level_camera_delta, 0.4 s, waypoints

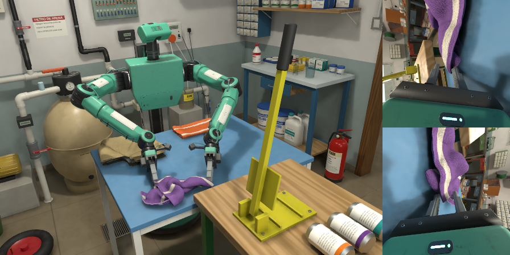R -191 728 1097, 24 50 -83, 14 -87 -48, 34. L 41 729 1100, -13 50 -86, 10 87 49, 35. Base. Camera 1586, -2 41 91, 100 5 0

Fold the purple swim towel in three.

R502500494501500500500 L498500494501500500500 B500500499
